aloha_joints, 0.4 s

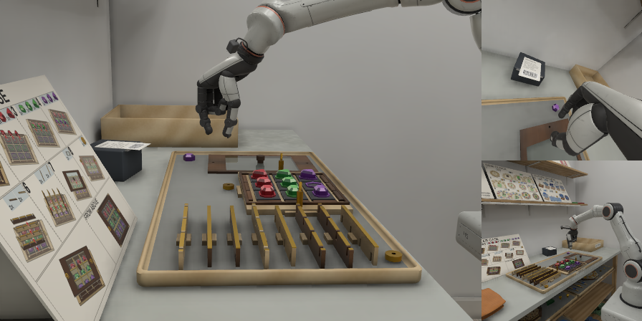R joints 22 26 79 -32 48 18, 728 -298 114, 0 0 -100, 74 -68 0, 20, tips 22 37 177, 23 95 178, 8 61 105, -14 57 94, -30 55 84. Torso joints 373. Base. Camera 765 954 332, -7 -97 -23, -100 7 2
[0.382, 0.456, 1.376, -0.551, 0.840, 0.322, 0.15, 0.022, 0.037, 0.177, 0.023, 0.095, 0.178, 0.008, 0.061, 0.105, -0.014, 0.057, 0.094, -0.030, 0.055, 0.084, 0.373, 0.000, 0.000, 0.000]

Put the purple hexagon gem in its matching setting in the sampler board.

[0.448, 0.729, 1.055, -0.383, 0.815, 0.065, 0.15, 0.022, 0.036, 0.177, 0.022, 0.095, 0.178, 0.009, 0.062, 0.105, -0.014, 0.057, 0.094, -0.030, 0.055, 0.084, 0.373, 0.000, 0.000, 0.000]
